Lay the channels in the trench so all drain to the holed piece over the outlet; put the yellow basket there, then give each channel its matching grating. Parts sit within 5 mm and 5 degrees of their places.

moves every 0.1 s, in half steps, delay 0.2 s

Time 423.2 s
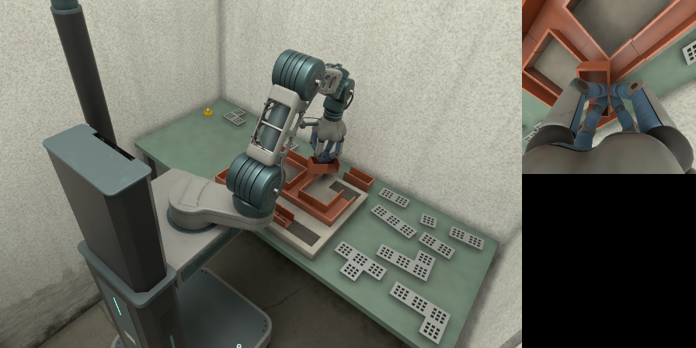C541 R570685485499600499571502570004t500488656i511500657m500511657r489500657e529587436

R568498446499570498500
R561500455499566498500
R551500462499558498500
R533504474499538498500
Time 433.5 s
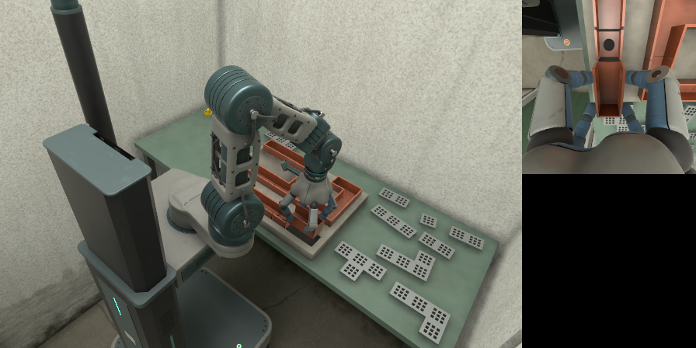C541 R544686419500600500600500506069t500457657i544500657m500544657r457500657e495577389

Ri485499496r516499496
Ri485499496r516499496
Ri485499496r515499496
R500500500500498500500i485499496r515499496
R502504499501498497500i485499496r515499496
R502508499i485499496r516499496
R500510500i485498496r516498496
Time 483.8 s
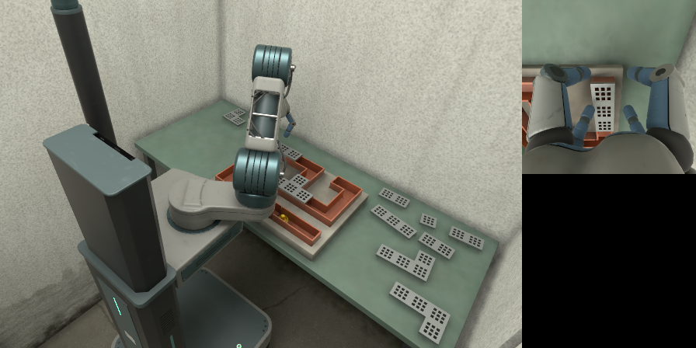C541 R520688529500600500600500505088t500447658i553500657m500553657r447500658e512594463

R431500600500502500500
R430502598500502500500e465542585
R432502597502502499500e461544580
R434500596502502499500e458544582
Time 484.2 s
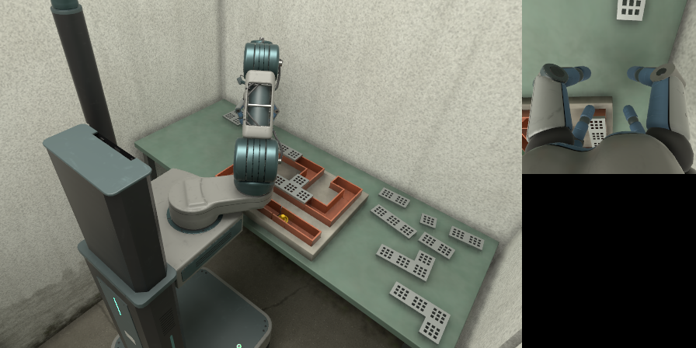C541 R505688550500600499600500504088t500447658i553500657m500553657r447500658e505601481

R432506597502502499500
R430520598503502501500
R436538592503502501500
R444558582
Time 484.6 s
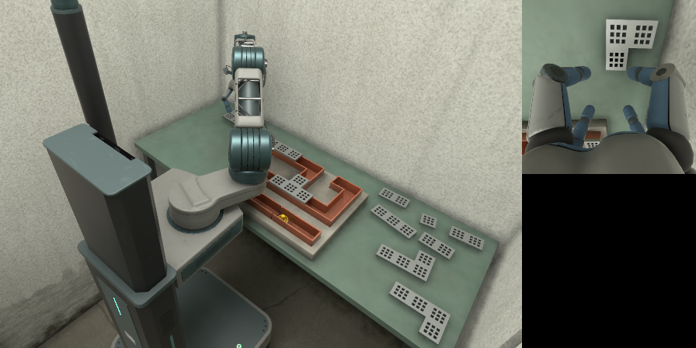C541 R491690570500600500600500502088t500447658i553500657m500553657r447500658e495611500

R458560561502502499500
R475544535
R491524515503502501500
hold
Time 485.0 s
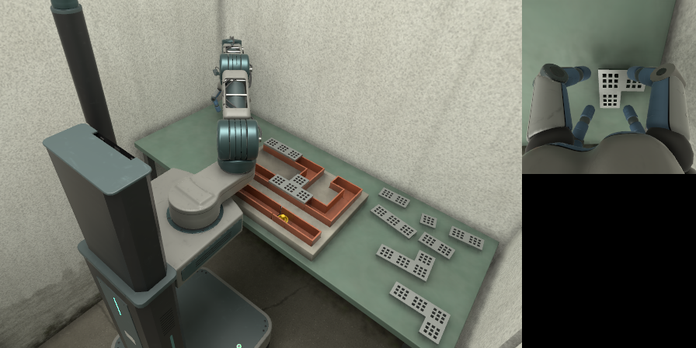C541 R481701584501600499600499501088t500447658i553500657m500553657r447500658e487623513

hold
R502498499500500500500
hold
R500500500
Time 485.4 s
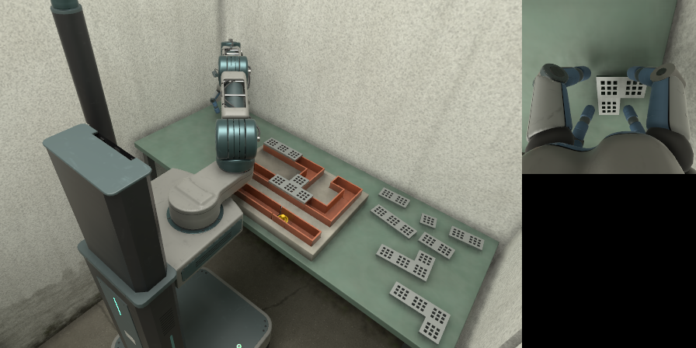C541 R481702584500600500600500500088t500447658i553500657m500553657r447500658e487623513

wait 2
R500502500
R500506500
R500514500
R500522500
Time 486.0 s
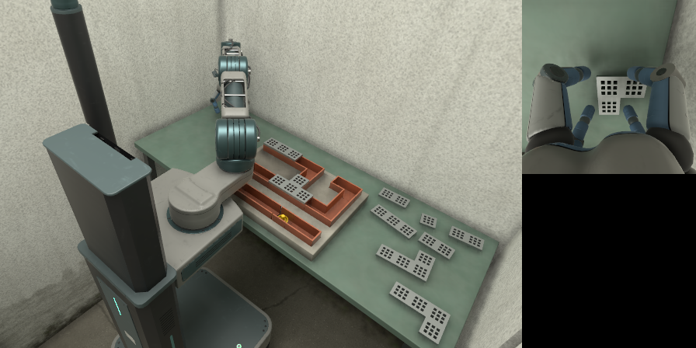C541 R481702584500600500600500500088t500447658i553500657m500553657r447500658e487624514

R500524500
R500522500
R500514500
R502508499t500505500i494500500m500494500r505500500
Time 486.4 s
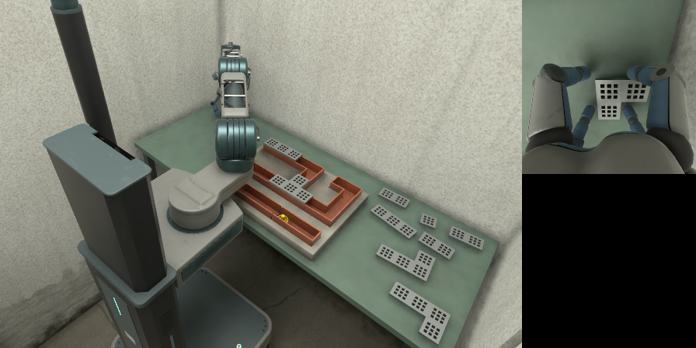C541 R481707584500600500600500500088t500447658i553500657m500553657r447500658e487626514

Ri490500500m500490500
Rt500505500i495500500m500495500r505500500
R500502500t500505500i495500500m500495500r505500500
Rt500505500i496500500m500501500r505500500
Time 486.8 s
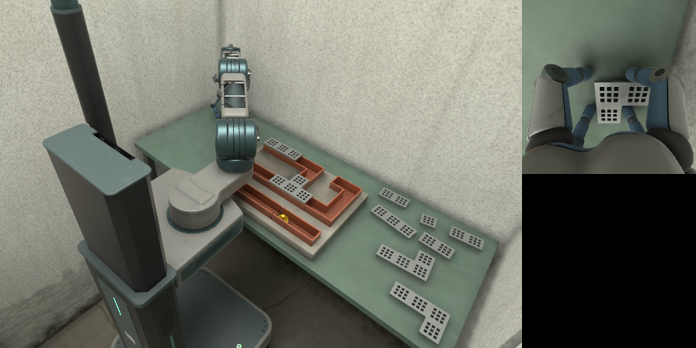C541 R481708584500600500600500500078t500451658i547500657m500547657r450500658e487626514

Rt500505500i499500500r505500500
Rt500503499i494500499m500494499r506500499
Rt500506498i488500497m500486497r512500497
R500500500t500509497i483500495m500481495r516500495
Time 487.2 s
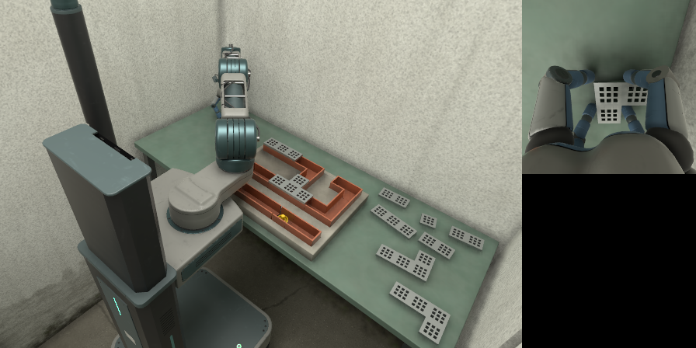C541 R481708584500600500600500500072t500456658i545500657m500547657r454500658e487626514

R500488500t500507498i484500496m500483496r515500496e502504496
R503472498500496500500e505492490
R513448484500482500500e513470480
R525428469500466500500t500504499
